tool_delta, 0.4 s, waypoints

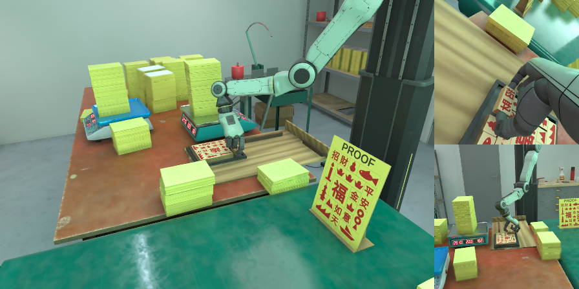R 54 610 1202, -3 98 20, 33 20 -92, 34, tips 20 20 136, 20 93 138, 8 54 76, -13 52 67. Base. Camera 1439, -2 44 90, 100 4 0

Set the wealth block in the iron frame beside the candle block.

R499501514501501500485t501514497i502486496m500500500r500500500 B500500500
